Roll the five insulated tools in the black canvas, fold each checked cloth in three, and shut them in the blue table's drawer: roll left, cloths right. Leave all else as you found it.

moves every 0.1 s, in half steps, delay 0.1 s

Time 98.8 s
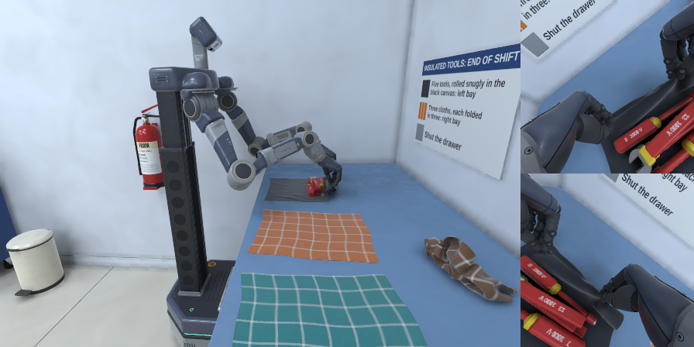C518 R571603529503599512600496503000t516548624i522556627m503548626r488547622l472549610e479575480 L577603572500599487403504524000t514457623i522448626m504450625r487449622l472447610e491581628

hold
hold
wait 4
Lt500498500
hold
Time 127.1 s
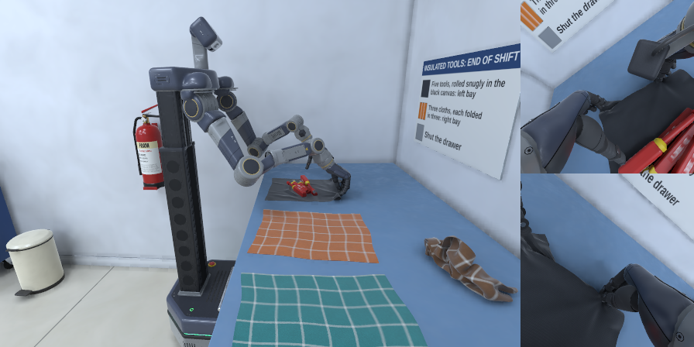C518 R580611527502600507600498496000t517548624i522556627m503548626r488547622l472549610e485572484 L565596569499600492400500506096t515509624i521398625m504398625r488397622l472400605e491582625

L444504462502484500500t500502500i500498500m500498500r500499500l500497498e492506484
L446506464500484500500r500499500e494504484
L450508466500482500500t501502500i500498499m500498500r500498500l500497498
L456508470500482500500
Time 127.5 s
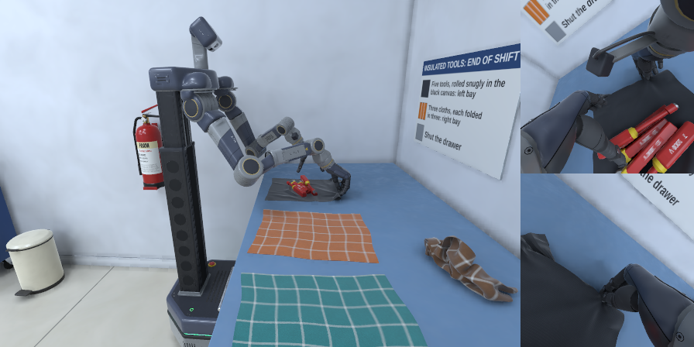C518 R580611527502600507600498496000t517548624i522556627m504548626r488547622l472549610e485572484 L553597561501600493400500493096t515511623i521396625m504395625r488395622l473400604e488583621

L462508474500482500500i500498500r500499500
L470510478500484502500m500499500
L476512482500486502500
L480516484
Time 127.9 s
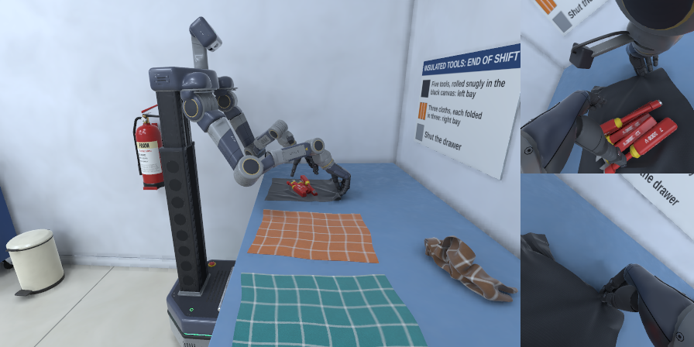C518 R580611527502600507600498496000t516548624i523556627m504548626r488547622l472549610e485572484 L546599555501600493402500480096t516512623i521394624m504394625r487393621l473399604e488584616

L482520486
L488520492
L492518496
L494514496
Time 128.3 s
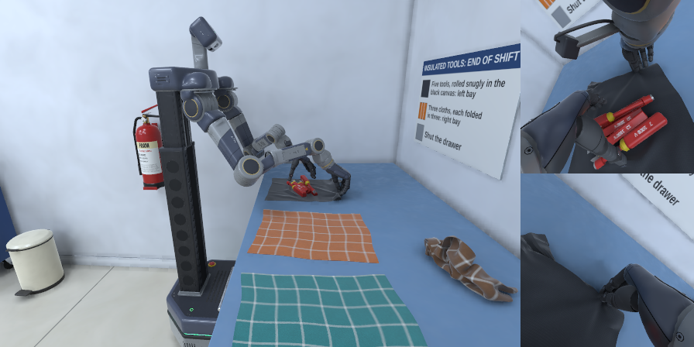C518 R580611527502600507600498496000t516548624i523556627m504548626r488547622l472549610e485572484 L543603552501600493402500478096t516512623i521394624m504394625r487393621l473399604e486585615

L496510498
hold
hold
hold
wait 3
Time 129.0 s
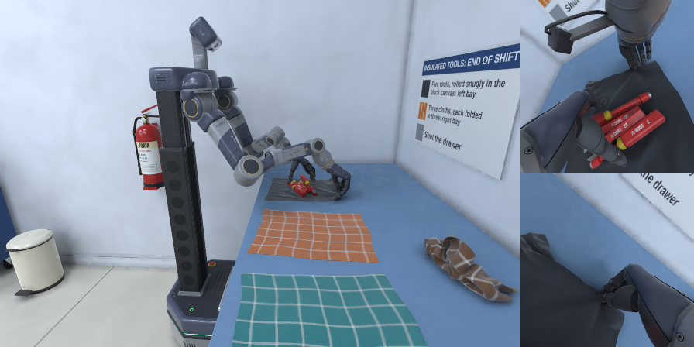C518 R580611527502600507600498496000t516548624i523556627m504548626r488547622l472549610e485572484 L542605552501600493402500478096t516512623i521394624m504394625r487393621l473399604e485586615

hold
hold
hold
hold
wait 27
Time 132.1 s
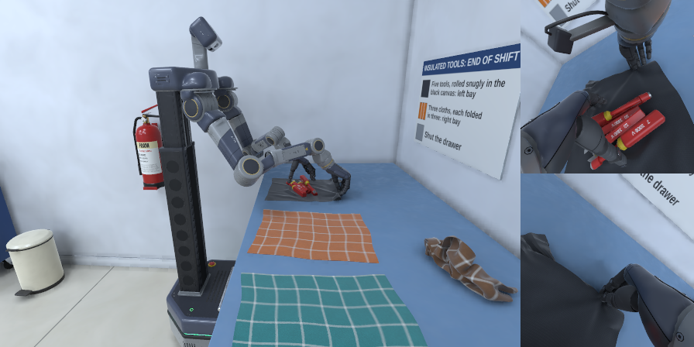C518 R580611527502600507600498496000t516548624i523556627m504548626r488547622l472549610e485572484 L542605552501600493402500478096t516512623i521394624m504394625r487393621l473399604e485586615

hold
hold
hold
hold
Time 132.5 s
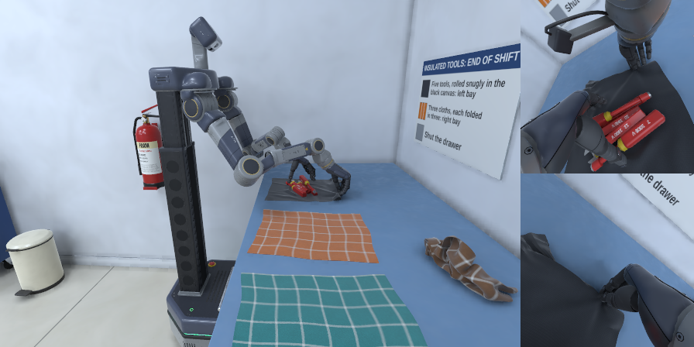C518 R580611527502600507600498496000t516548624i523556627m504548626r488547622l472549610e485572484 L542605552501600493402500478096t516512623i521394624m504394625r487393621l473399604e485586615

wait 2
L500500498
L502502494500502500500
L502504490502506500500
L502506490502508500500
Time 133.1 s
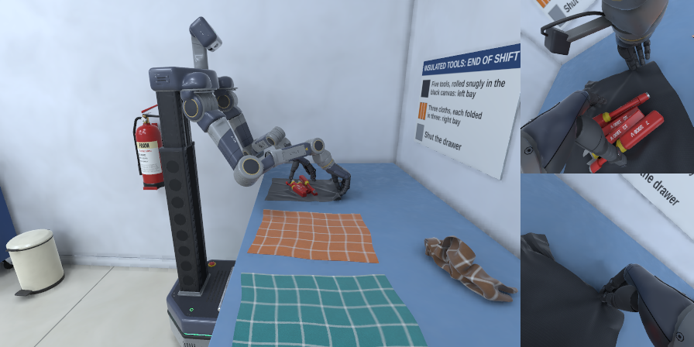C518 R580611527502600507600498496000t516548624i523556627m504548626r488547622l472549610e485572484 L543606551501600493402500479096t516512623i521394624m504394625r487393621l473399604e485585615

L502510492502508500500
L502512494502506500500
L500514498
L498516500
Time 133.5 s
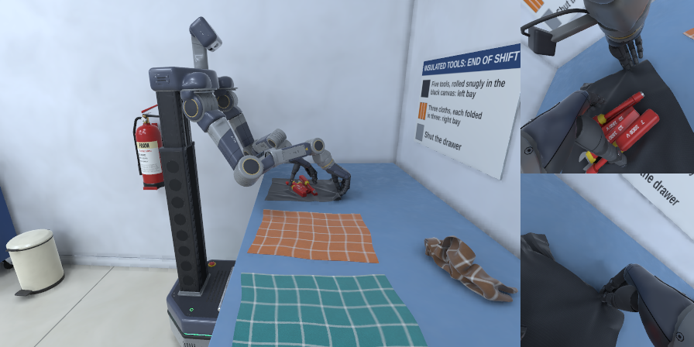C518 R580611527502600507600498496000t516548624i523556627m504548626r488547622l472549610e485572484 L544608549501600495401500484096t516512623i521394624m504394625r487393621l473399604e486585615

L498518502
L498516502
L498510500
L498506500
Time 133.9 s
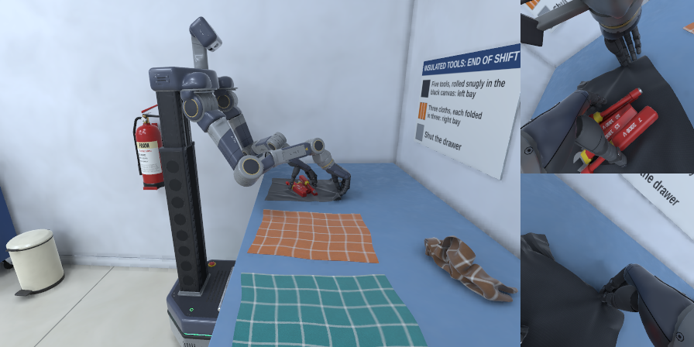C518 R580611527502600507600498496000t516548624i523556627m504548626r488547622l472549610e485572484 L544612549500600495401500484096t516512623i521394624m504394625r487393621l473399604e484586615

hold
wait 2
Lt499490501i500510501m500506500r500506500l499506503
Lt499484501i500516501m500512500r500512500l500511505
Lt500491501i500514501m500512500r500512500l500512504
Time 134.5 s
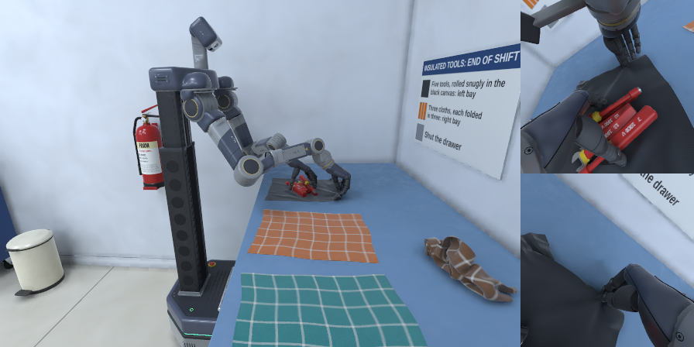C518 R580611527502600507600498496000t516548624i523556627m504548626r488547622l472549610e485572484 L544613549501600495401500484096t515509624i521397625m504395625r488395622l473401605e484586615

Lt500503500m500512500r500512500l500499500
Li500498500m500512500r500512500
Lm500512500r500512500
Lt500492501i499502500m500498500r499500500l500501500
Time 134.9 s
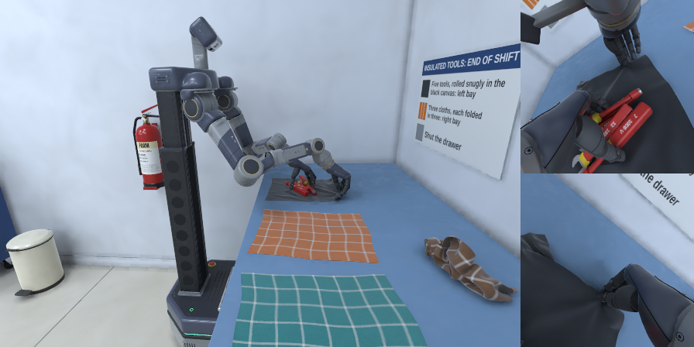C518 R580611527502600507600498496000t516548624i523556627m504548626r488547622l472549610e485572484 L544613549501600495401500484082t515507624i521409626m504411626r488412622l472405607e484586615

Lt500477502i499510500m500497499r500499500l500501501
Lt500465501i499516500m500501499r501500500l500502501
Lt499466500i500516500m500508499r501504500l500502501
L500500502m500509499l500501501
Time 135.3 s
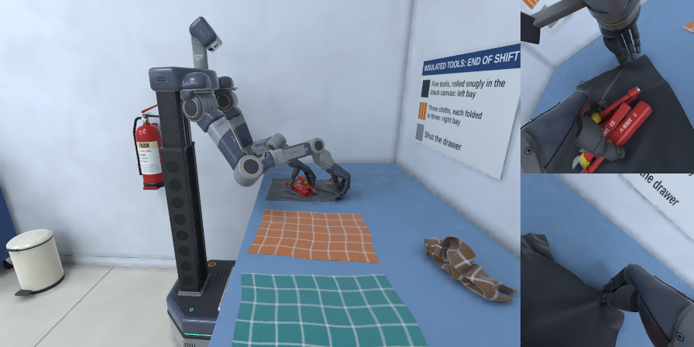C518 R580611527502600507600498496000t516548624i523556627m504548626r488547622l472549610e485572484 L543613549501600495401500484076t517501625i521411625m504410625r487410622l473407608e484586615

Lt499468498i500518499m500510499l500502501
Lr501506500l500503501
Lt499468498
Lt500475495i499520497m500513498r500504500
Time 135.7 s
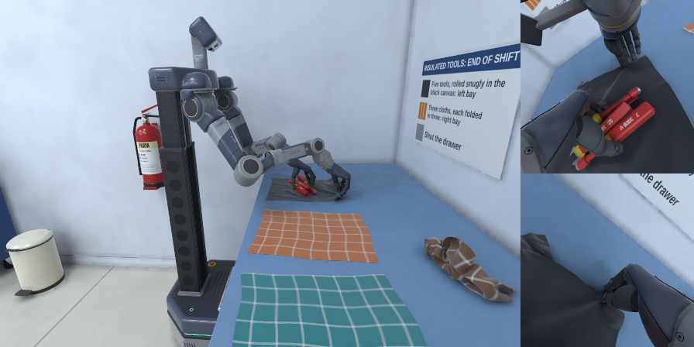C518 R580611527502600507600498496000t516548624i523556627m504548626r488547622l472549610e485572484 L544612549501600495401500484059t515489626i521416625m504415625r488413622l473410609e484586615

Lt501474495i499521497r500505500l500501500
hold
Lt501472496i500519498l499501500
Li500518498r500503500l499501500
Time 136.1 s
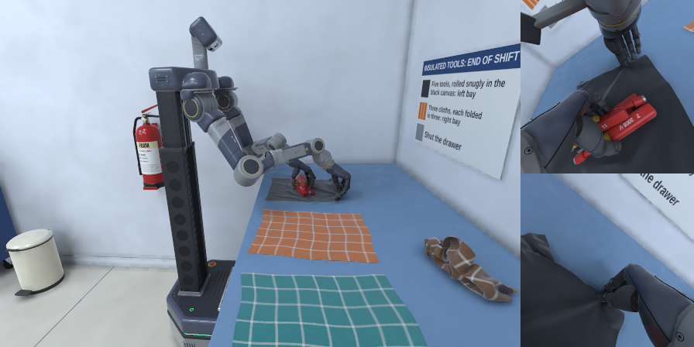C518 R580611527502600507600498496000t516548624i523556627m504548626r488547622l472549610e485572484 L544613549501600495401500484059t515491625i521417625m504418625r488416622l473412609e484586615

Lt501471496m501510499l500502500
hold
Ll500501500
Ll500501500
hold
Lt502471496l500501500
Ll500502500
hold
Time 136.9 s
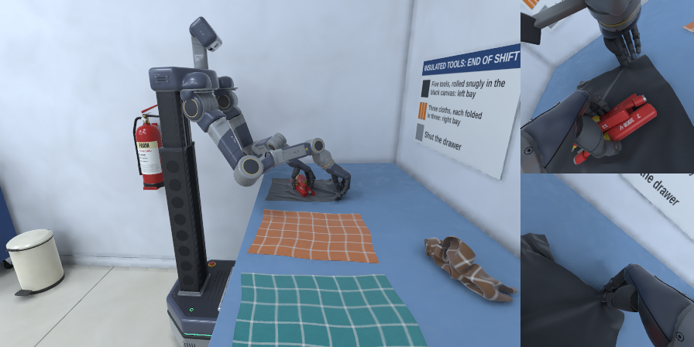C518 R580611527502600507600498496000t516548624i523556627m504548626r488547622l472549610e485572484 L544612549501600495401500484059t515491625i521418625m504418625r488416622l473415609e484586615

hold
Lr500503500l500502500
hold
hold
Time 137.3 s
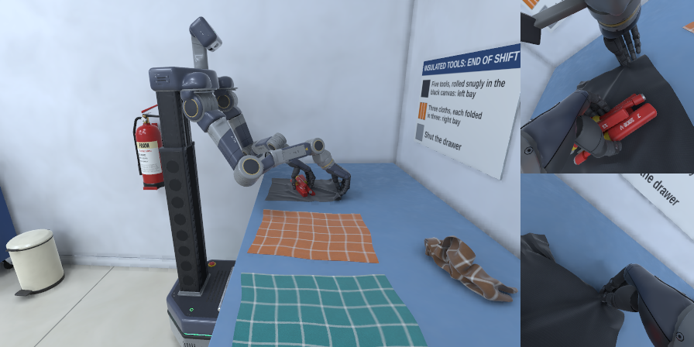C518 R580611527502600507600498496000t516548624i523556627m504548626r488547622l472549610e485572484 L544612549501600495401500485059t516492625i521418625m504418625r488416622l473416609e484586615

Ll500502500
hold
Lt501471495
Ll500502500
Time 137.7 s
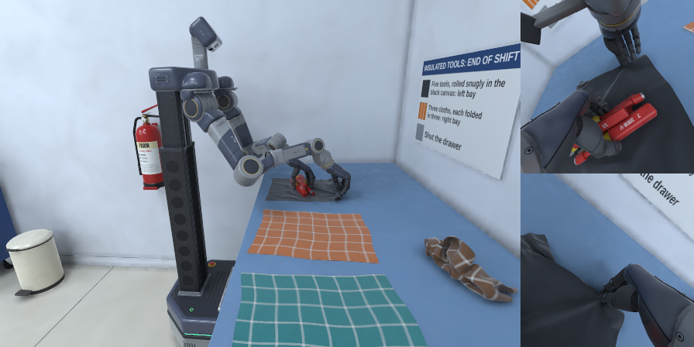C518 R580611527502600507600498496000t516548624i523556627m504548626r488547622l472549610e485572484 L544612549501600495401500485059t516492625i521418625m504418625r488416622l473417609e484586615

hold
Ll501503500
hold
Lt500471496r500503500
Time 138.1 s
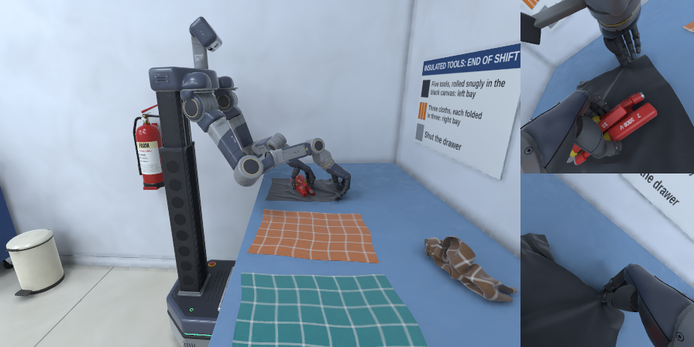C518 R580611527502600507600498496000t516548624i523556627m504548626r488547622l472549610e485572484 L544613549501600495401500485059t516492624i521418625m504418625r488416622l473418609e484586615

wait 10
Lr501503499
Lt499470496
Ll501503501
hold
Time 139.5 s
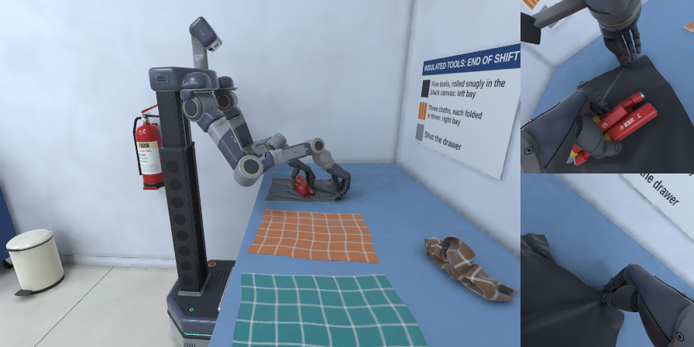C518 R580611527502600507600498496000t516548624i523556627m504548626r488547622l472549610e485572484 L544613549501600495401500484059t516492625i521418625m504418625r488417621l473418609e484586615

Lr500503500l501502500
Ll501500500
hold
Ll500501500
Lm500509499
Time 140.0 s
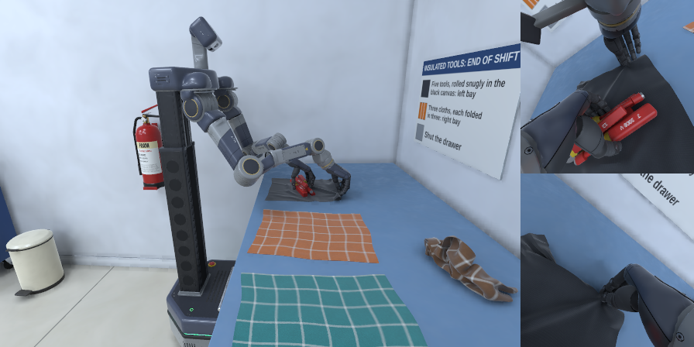C518 R580611527502600507600498496000t516548624i523556627m504548626r488547622l472549610e485572484 L544613549501600495401500484059t516492625i521418625m504418625r488417621l473418609e484586615

hold
Ll500502500
hold
Lt500470495
Lr501503500
Ll501502500
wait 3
Ll500503501
hold
Ll500502500
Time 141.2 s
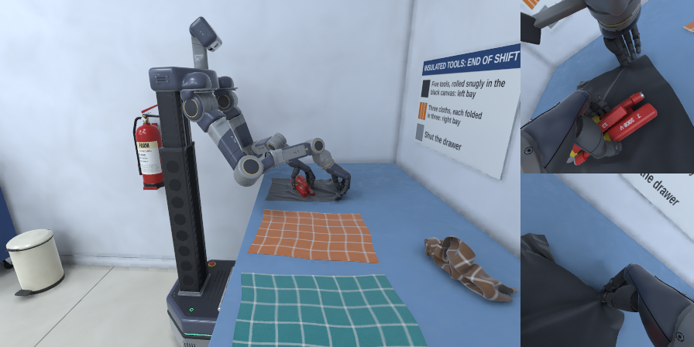C518 R580611527502600507600498496000t516548624i523556627m504548626r488547622l472549610e485572484 L544613549501600495401500484059t516492624i521418625m504418625r488417621l473418609e484586615

Ll500501500
hold
Ll501502500
hold
Li499517498
hold
Ll500502501
hold
hold
Lr500503500l501500500
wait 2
Lm500510498l500501500
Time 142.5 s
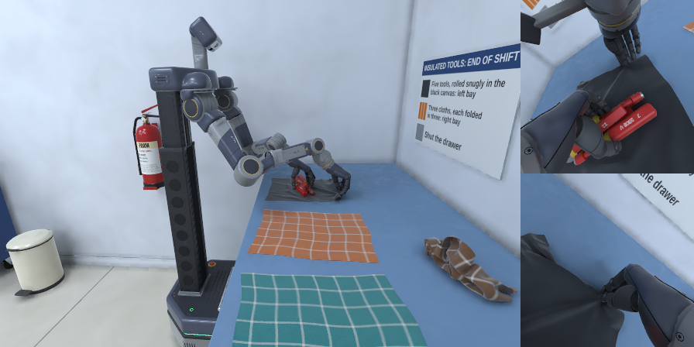C518 R580611527502600507600498496000t516548624i523556627m504548626r488547622l472549610e485572484 L544613549501600495401500484059t516492624i521418625m504418625r488417622l473417609e484586615

Ll499501500
hold
hold
Ll500501500
hold
Ll500502500
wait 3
Ll500502500
hold
L498500502500502500500
L498500502500504500500l500502501
L498500502500506500500
L498498502500508500500l501502500
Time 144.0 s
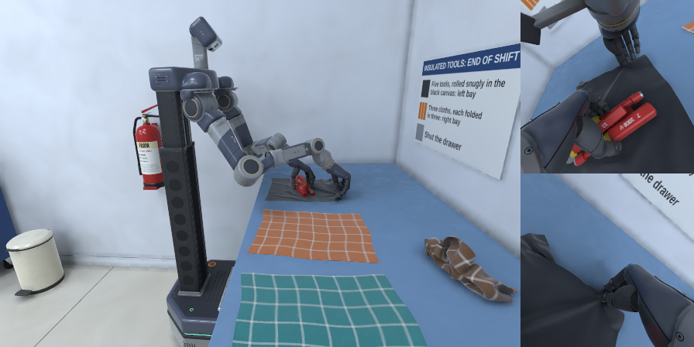C518 R580611527502600507600498496000t516548624i523556627m504548626r488547622l472549610e485572484 L544613549501600495401500486059t516492624i521418625m504418625r488417622l473418609e484586615

L498498502498508500500l501500500
L498498502498510500500
L498496502500512498500t499470496l500501500
L500496502500514498500l500501500
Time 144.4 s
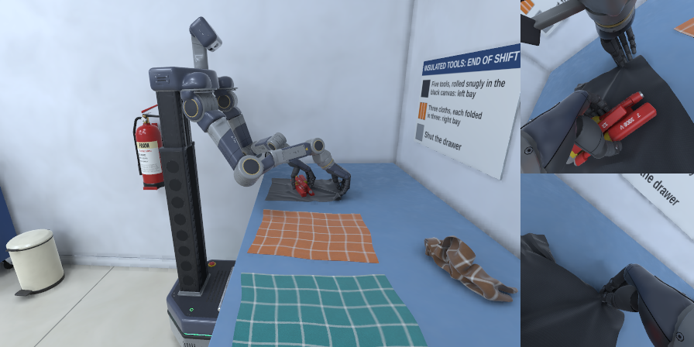C518 R580611527502600507600498496000t516548624i523556627m504548626r488547622l472549610e485572484 L544612549500600495400500492059t516492624i520418625m504418625r488417622l473418609e482587617

L500498502500514500500
L498498502500512500500m500509499
L498498502500512500500e500498512
L498500502500514500500t498470495
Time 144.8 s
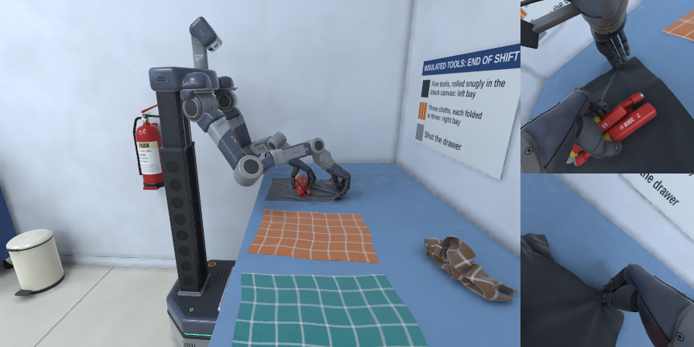C518 R580611527502600507600498496000t516548624i523556627m504548626r488547622l472549610e485572484 L544612550500600495400500502059t516492625i520418625m504419625r488417622l473418609e481587618

L500500502500512500500m501509498
L498500502500510500500
L498500502500508500500
L498500502500506500500l499501500
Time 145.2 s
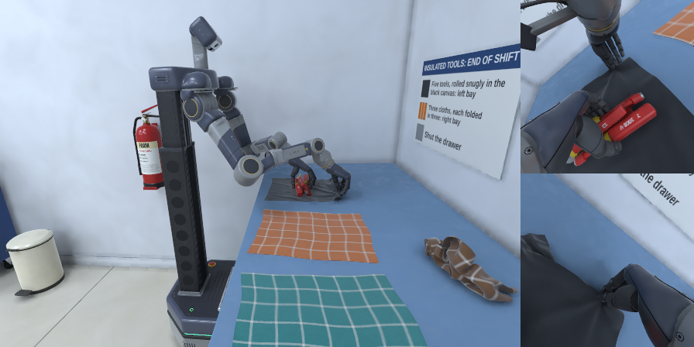C518 R580611527502600507600498496000t516548624i523556627m504548626r488547622l472549610e485572484 L544612550499600495401500511059t515492625i520418625m504419625r488417622l473418609e480587620

hold
hold
hold
Ll500502500
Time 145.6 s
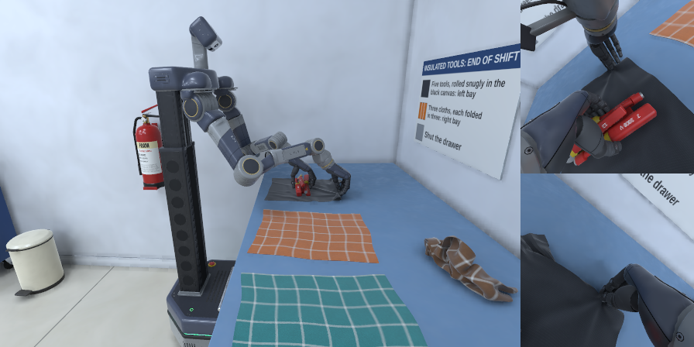C518 R580611527502600507600498496000t516548624i523556627m504548626r488547622l472549610e485572484 L544612550499600495401500513059t515492625i520418625m504418625r488417622l472418609e480587620

L498502502
hold
L498502502
Lt500470496
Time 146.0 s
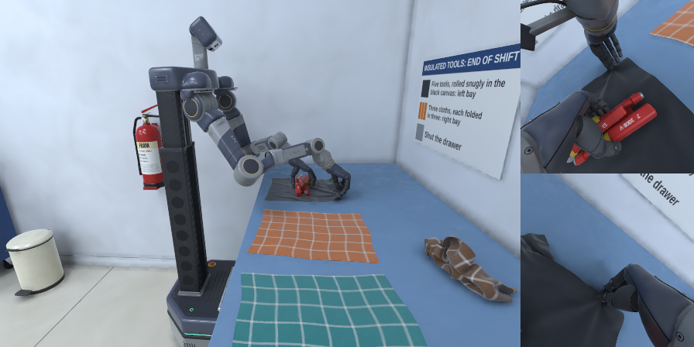C518 R580611527502600507600498496000t516548624i523556627m504548626r488547622l472549610e485572484 L544612550499600495401500514059t515492625i521418625m504418625r488417622l473418609e480587621

hold
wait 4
Lt500477497i500513498m500507499r500502500
Lt500492500i500504500m500502500r500501500l500501500
Lt500501500i500499500m500499500r500499500l500499500
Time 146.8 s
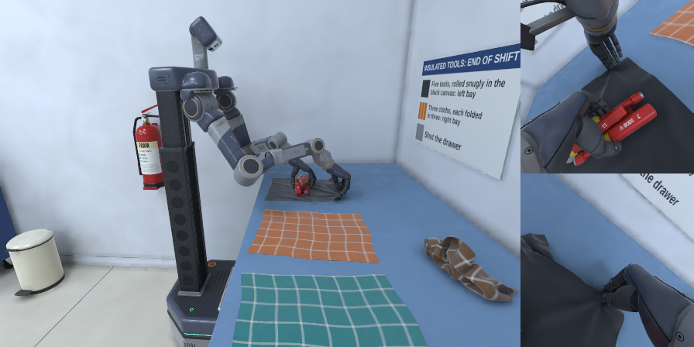C518 R580611527502600507600498496000t516548624i523556627m504548626r488547622l472549610e485572484 L544612550499600495401500513059t515492625i521418625m504419625r488417622l473418609e480587621

Lt500502500i500498500m500498500r500498500l500498500
Lt500502500i500497500m500497500r500496500
Lt500502500i500496500m500496500r500495500l500496500
Lt500507500i500489500m500489500r500490500l500490498
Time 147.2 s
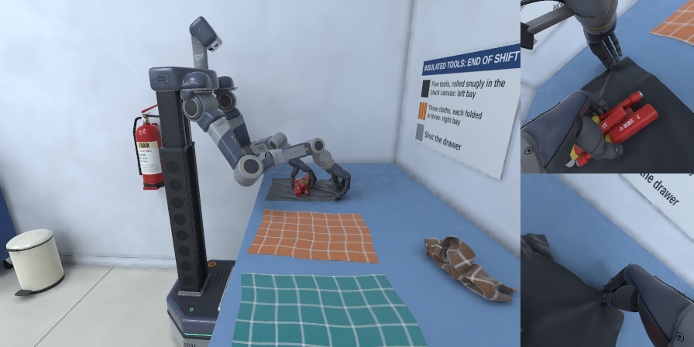C518 R580611527502600507600498496000t516548624i523556627m504548626r488547622l472549610e485572484 L544613550499600495401500513066t515497624i521415625m504416625r488415622l473416609e479587621

Lt500507500i500491500m500491500r500492500
Lt500502500i500495500l500495499
hold
Lt500498500
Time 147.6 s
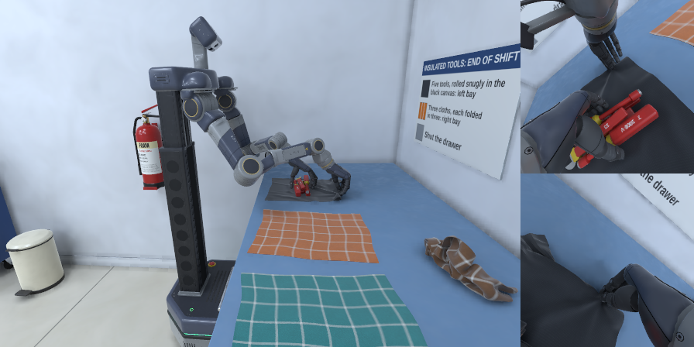C518 R580611527502600507600498496000t516548624i523556627m504548626r488547622l472549610e485572484 L544613550499600495401500513083t515503624i521406626m504406625r488405622l473406607e479587621

Lt500498500l500499500
hold
Lt499498500l500499499
hold
hold
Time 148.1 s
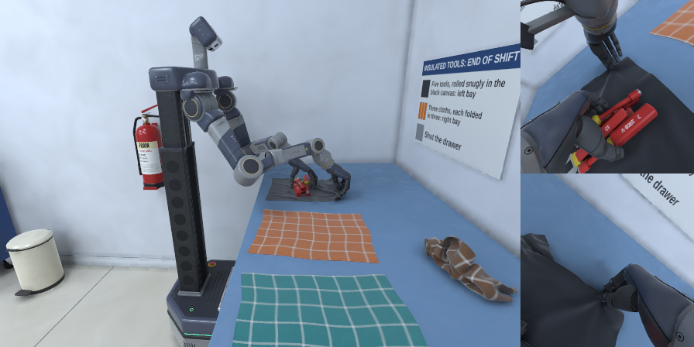C518 R580611527502600507600498496000t516548624i523556627m504548626r488547622l472549610e485572484 L544613550499600495401500513081t515502624i521405626m504406625r488405622l473405607e479587621

L500492502l499497499
L500482502i500499500m500499500r500499500l499496498
L498472500
L498466500t499500500i500499500m500498500r500498500l499497499
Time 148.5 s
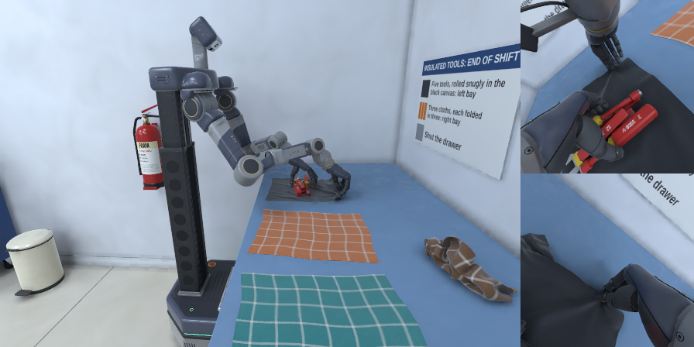C518 R580611527502600507600498496000t516548624i523556627m504548626r488547622l472549610e485572484 L544611550499600495401500513081t515501624i521405626m504406625r488405622l473406607e480587620

L498460502t500501500
L500460502r500499500
L502468504r500501500
L506476508t500497500i500503500m500503500r500503500l500502501
